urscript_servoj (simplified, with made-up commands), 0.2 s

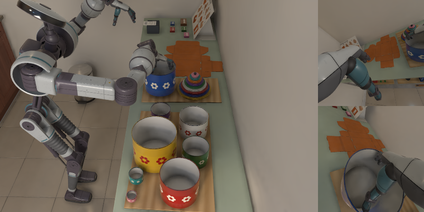R joints 104 8 -89 94 59 -71 51, 663 266 151, -8 -7 -99, 79 61 -10, 119, tips 17 -25 142, 30 155 133, 6 145 138. L joints 1 65 64 135 71 -109 37, 404 555 370, 0 0 -100, -92 -38 0, 119, tips 21 14 152, 30 -130 154, 6 -130 154. Torso joints 493. Base. Camera 796 -1473 1373, -6 75 -66, 100 6 -2
right: servoj([1.8215, 0.1423, -1.5475, 1.6337, 1.0331, -1.2311, 0.8980])
right: rq_move(0)
right: set_thumb([0.017, -0.025, 0.142])
right: set_index([0.030, 0.155, 0.133])
right: set_middle([0.006, 0.145, 0.138])
left: servoj([0.0158, 1.1369, 1.1136, 2.3495, 1.2381, -1.8960, 0.6417])
left: rq_move(0)
left: set_thumb([0.021, 0.014, 0.152])
left: set_index([0.030, -0.130, 0.154])
left: set_middle([0.006, -0.130, 0.154])
set_torso([0.493])
set_base([0.000, 0.000, 0.0000])

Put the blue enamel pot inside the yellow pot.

right: servoj([1.8425, 0.1423, -1.5259, 1.6374, 1.0589, -1.2542, 0.8890])
right: set_thumb([0.025, -0.062, 0.110])
right: set_index([0.030, 0.163, 0.127])
right: set_middle([0.005, 0.175, 0.119])
left: servoj([0.0151, 1.1357, 1.1136, 2.3516, 1.2377, -1.8969, 0.6421])
set_base([0.000, 0.000, -0.0001])
